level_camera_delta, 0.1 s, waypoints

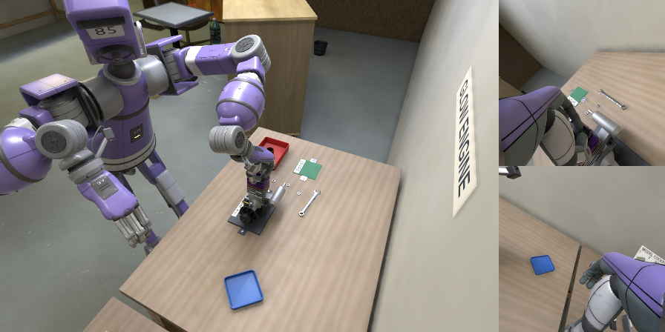R -260 534 395, 0 100 0, 78 0 -62, 69, tips 15 5 125, 21 89 125, 4 89 126, -12 89 122. L 31 638 636, -1 100 0, -75 0 -66, 1, tips 17 -35 107, 18 -57 108, 7 -44 74, -10 -40 66. Base. Camera 796, 0 68 74, 100 1 0

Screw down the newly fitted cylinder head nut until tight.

R500500500500499500501t500500500i500500500m500500500r500499500 L501501502500516500499t500499499i500502499m500501500r500500500 B500500501
